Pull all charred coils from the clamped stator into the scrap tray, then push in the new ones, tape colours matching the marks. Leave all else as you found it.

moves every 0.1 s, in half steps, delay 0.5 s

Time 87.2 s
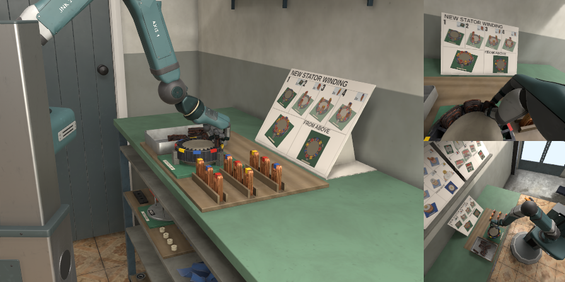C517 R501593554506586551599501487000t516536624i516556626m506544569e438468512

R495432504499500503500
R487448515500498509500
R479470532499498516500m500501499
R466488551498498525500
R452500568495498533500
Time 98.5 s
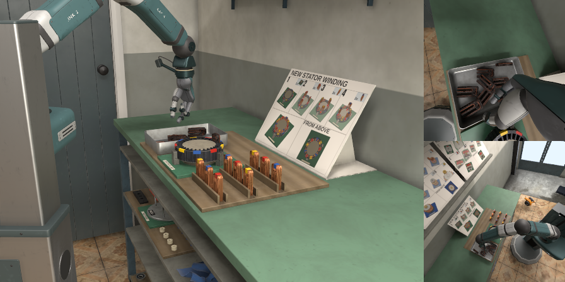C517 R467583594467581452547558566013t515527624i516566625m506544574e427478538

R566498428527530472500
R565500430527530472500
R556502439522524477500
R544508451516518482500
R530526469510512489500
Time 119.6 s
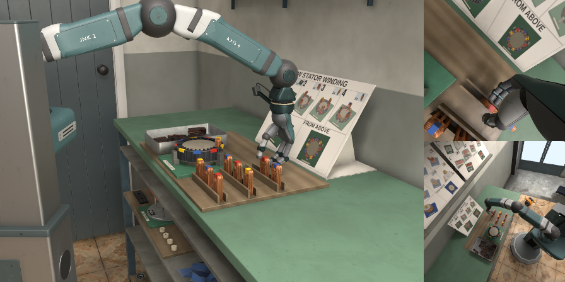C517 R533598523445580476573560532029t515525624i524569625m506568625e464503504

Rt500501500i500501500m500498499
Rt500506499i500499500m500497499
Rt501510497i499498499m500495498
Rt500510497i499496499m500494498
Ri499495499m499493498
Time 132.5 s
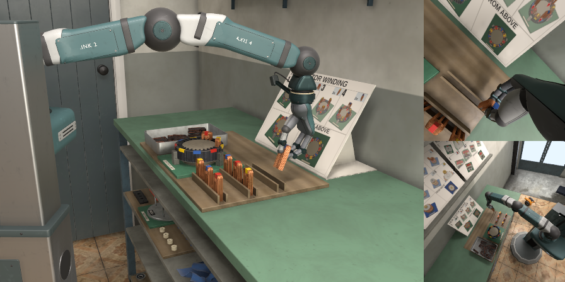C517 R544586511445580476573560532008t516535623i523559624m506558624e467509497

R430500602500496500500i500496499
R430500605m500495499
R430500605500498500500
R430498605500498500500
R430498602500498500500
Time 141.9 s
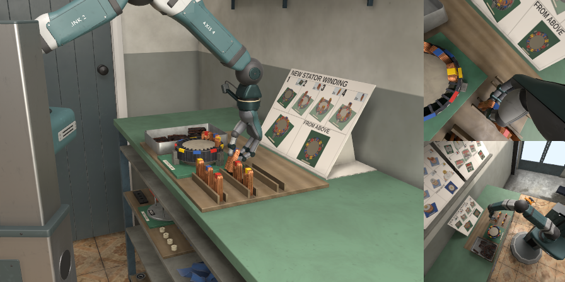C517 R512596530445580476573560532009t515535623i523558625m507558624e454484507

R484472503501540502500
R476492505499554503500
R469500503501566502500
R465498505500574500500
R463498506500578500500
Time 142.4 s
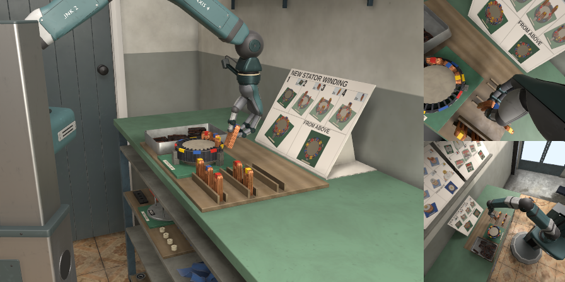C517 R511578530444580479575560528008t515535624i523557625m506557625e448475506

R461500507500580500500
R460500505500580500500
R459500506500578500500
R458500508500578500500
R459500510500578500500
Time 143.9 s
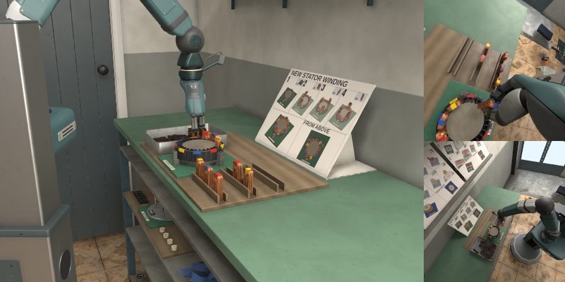C517 R485576538501580560500560420007t515535624i523557625m506557625e424455503

hold
R499512498500502500500
R498524496500504500500
R499526498500504500500
R499524498
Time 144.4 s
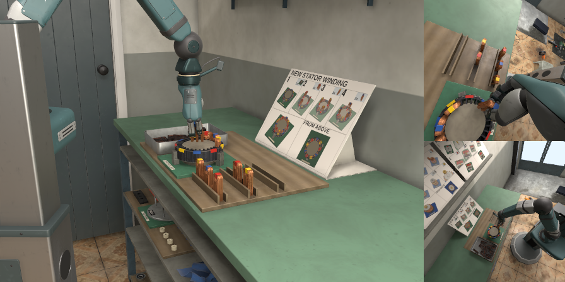C517 R485579538503580560496560420007t515535624i523557625m506557625e425457504

R497520499500502500500
R500518500
R501518502
R502516504
R499510503
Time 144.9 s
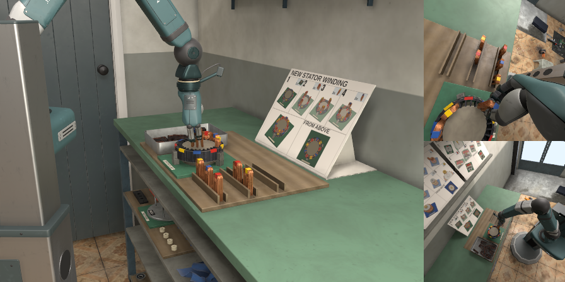C517 R485584538504580560494560420007t515535624i523557625m506557625e427458505

R499504503
R500504504
R502504508
R502504510
R501504513t500507498i500498499m500498499
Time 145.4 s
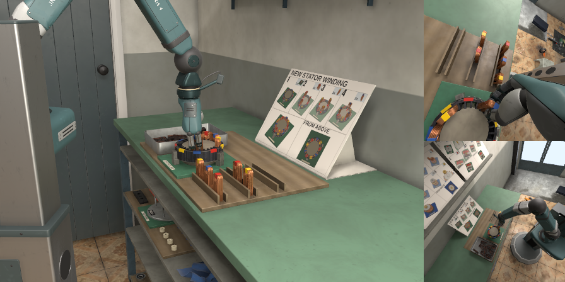C517 R485589538505580560493560420007t515535624i523556625m506557624e430460507

R501504513t500502500i500499500m500499500
R501502513t500499500i500501500m500500499
R503502512t500497500i500502500m500501500
R502502510t500496499i500504499m500503499
R500502504t500494500i500509500m500506500
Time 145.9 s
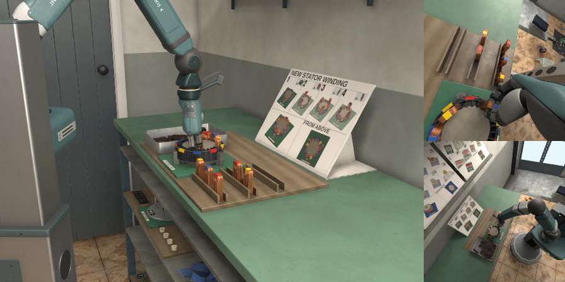C517 R485589540505580560493560420008t515534624i523556625m506557624e431461507

R499502498t500494500i500509500m499507500
Rt500498501m500504501
Ri500501500
Rt500502500
hold
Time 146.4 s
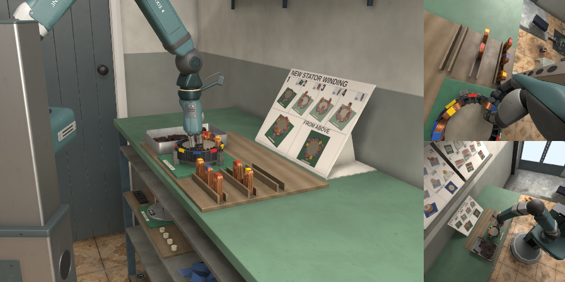C517 R485590542505580560493560420017t515529624i524561625m507562624e431462509

R499500498i500499500
R499498487
R499498478
R499506483
R498514492
R499516498
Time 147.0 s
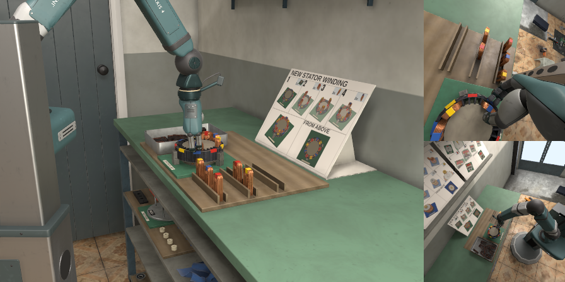C517 R485590542505580560493560420026t515527624i524567625m507567625e431462509

R500512500
R500508500
R499506503500500500500t501502500
R499506503t501503500
Rt501504500
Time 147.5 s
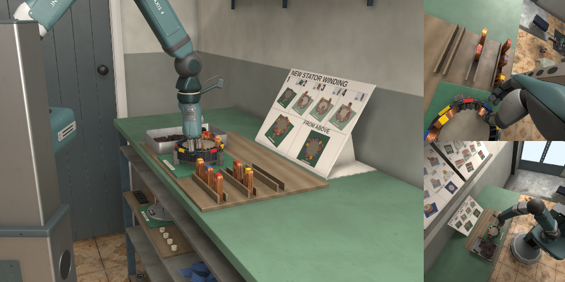C517 R485592538505580560493560420025t515527624i524567625m507567625e432462507

R499502503
R499478503t501505499
R503454501500498500500t501502499i500503500m500502500
R508444494500486500500t501499500
R516450488500472500500t500497500i500502500
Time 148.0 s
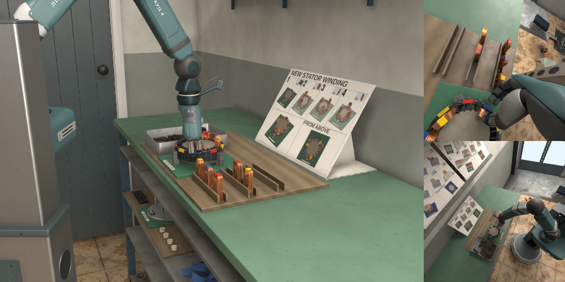C517 R485592538505580560494560421028t515524625i524567625m507567625e433462507

R527470483500454500500
R536490477500440500500
R540498473500430500500t500499500
R543500469500424500500
R543500469500420500500
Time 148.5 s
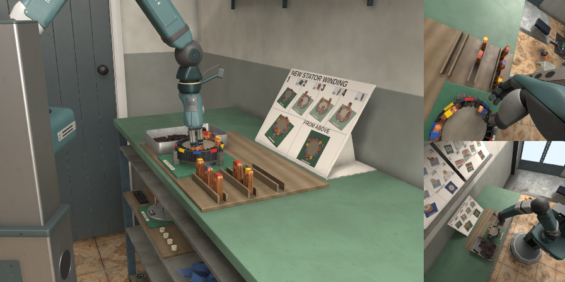C517 R486583537501580560499560420027t516527624i524569625m507569625e428459505

R544500471500420500500
R542500472500420500500
R540500473500420500500
R540500473500420500500
R540500473500420500500
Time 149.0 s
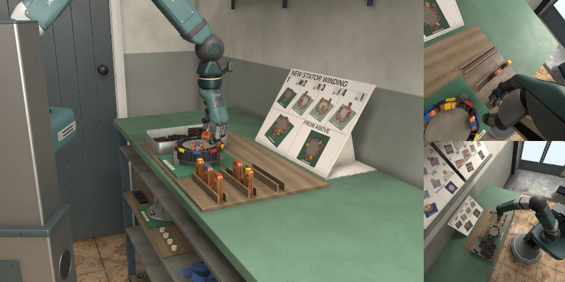C517 R495581530466580550545560434030t515525624i524569625m507569625e433461501

R539500475499422498500
R535502475501424497500
R528510479500436500500
R521518484500452500500
R514530491500470500500
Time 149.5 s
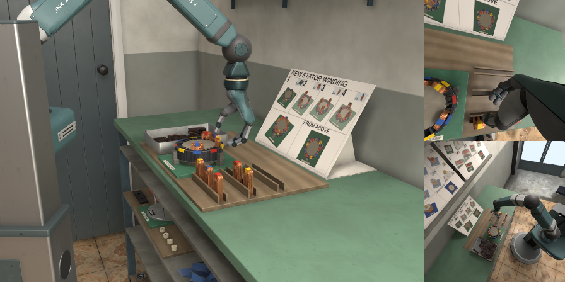C517 R505580521441580513578561483030t515525624i524569625m507569625e443468499

R505538496500486500500
R501528497
hold
hold
R500500500
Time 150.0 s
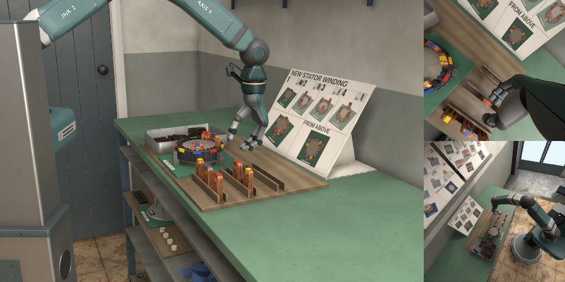C517 R514583515444580478575560529030t515525624i524569625m507569625e449475499

hold
hold
hold
R498524501500498500500
R498546501
R499554503
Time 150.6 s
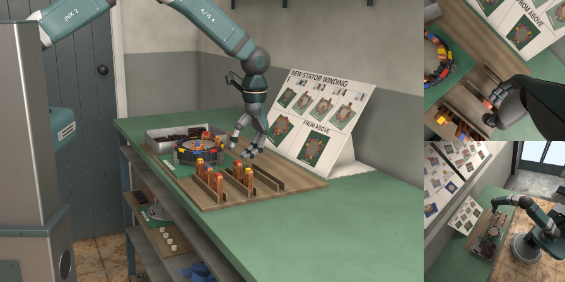C517 R514588514445580476573560531030t515525624i524569625m507569625e452479499

R499546503t500504500i500496500m500495500
R498532501
R500520500i500496500m500495500
Rt500503500i500496500m500495500
Rt500503500i500496500m500495500
R497500499t500498500i500496500m500500499
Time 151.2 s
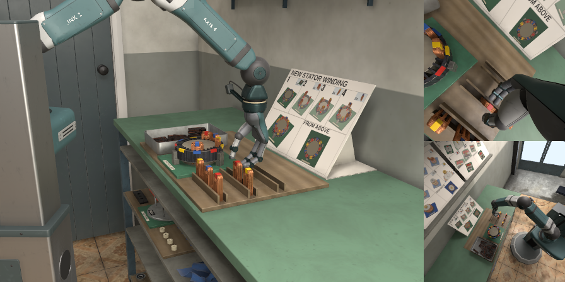C517 R514596514445580476573560532030t515525624i524569625m507569625e455483500

Ri500496500
Ri500496500m500501500
R500500500t500502500i500500499m500499500
Rt500507499i500499499m499497499
Rt500511498i499497499m499495499
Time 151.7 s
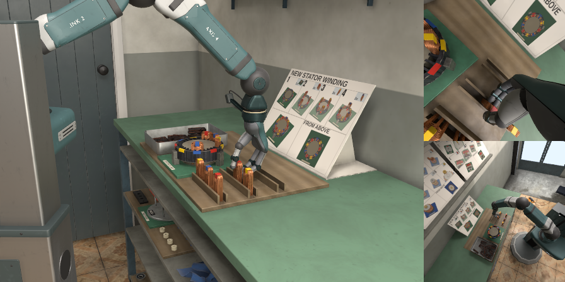C517 R514601514445580476573560532018t516529624i524563625m507562626e456485500

R501498502i499495499m500495499
R503492503m500494498
R508484503500500500500i499494498m500493497
R513484505
R516488506t501505499
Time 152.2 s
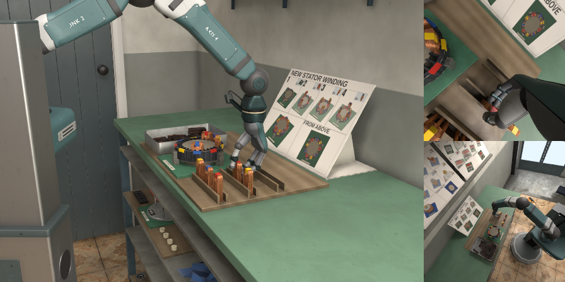C517 R514601514445580476573560532018t515529624i524561625m507562625e456485500

R516490506t501506499
R511484506m500498500
R506466504
R503444501t500506498i500496499m499497499
R500426500
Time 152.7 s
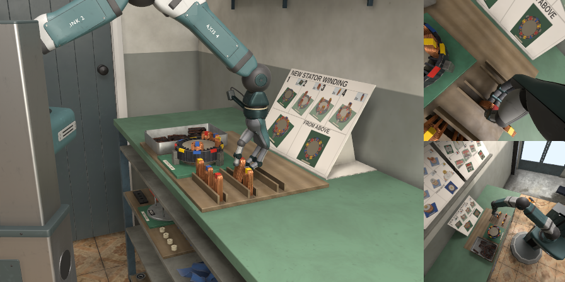C517 R516598515445580476573560532010t515533623i523558624m507558624e456485500

R498420501500502500500
R494432507500512500500i499496499m500496499
R489452514500524500500
R480476524501538502500
R475490531501550502500
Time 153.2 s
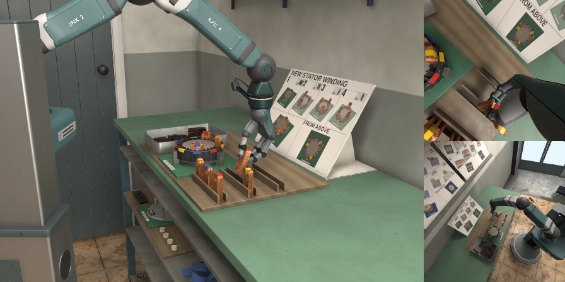C517 R518591516445580476573560532008t515535623i523557624m506558624e455483500

R468498537501562502500
R464500541500570500500
R461500544500572500500
R461500544500572500500
R460500543500572500500
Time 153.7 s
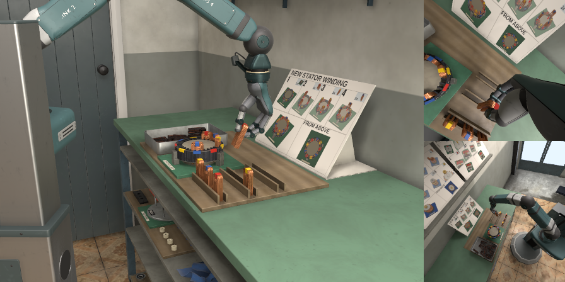C517 R516576520442580486578560519008t515534623i523557624m506557625e448474500

R460500543500570500500
R464500536500560500500
R472502530500548500500
R484514518500530500500
R492524510501516502500
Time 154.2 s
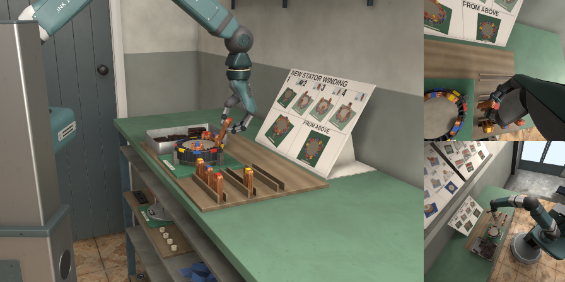C517 R506576532445580523574560469008t515534623i523557624m506557625e441468503

R497518503
R498506501500502500500
hold
R500500500
hold
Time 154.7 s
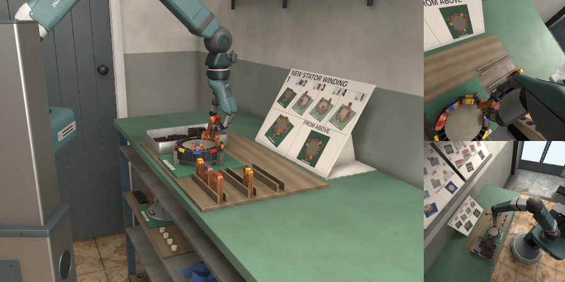C517 R498577542463580547551560438008t515534623i523557624m506557625e435464506

hold
hold
R499512498
R501526497
R503530497500502500500
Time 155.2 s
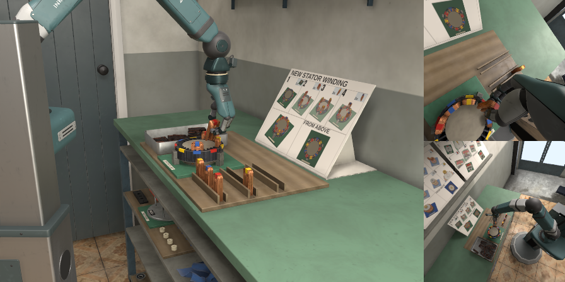C517 R498579542464580548548560436008t515534623i523557624m506557625e436464507

R503526497
R499522498
R497520499
R498516501
R499514503
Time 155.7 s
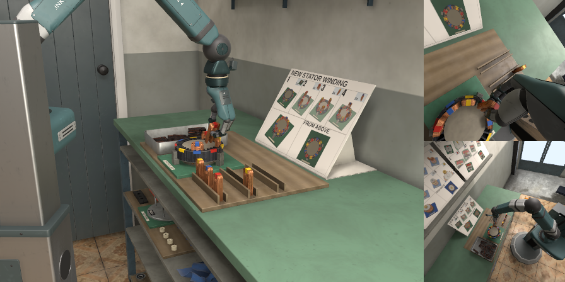C517 R498582542464580548548560436008t515534623i523557624m506557625e437466507

hold
R498506501
R495506504
R494504507
R493504510
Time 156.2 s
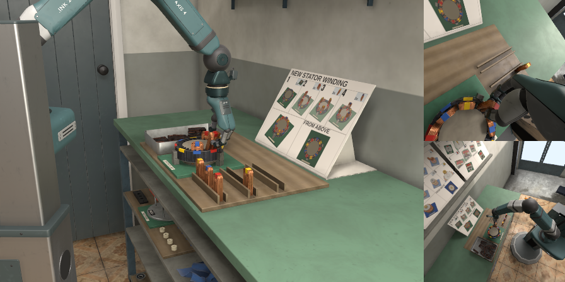C517 R498588542464580548548560436008t515534623i523557624m506557625e440468508

R492504510t500506499i500499500
R492504510t500502500m500499500
R492502510t500499500i500501500m500500499
R492502510t500497499i500503499m500501499
R493500510t500496499i500504499m500503499
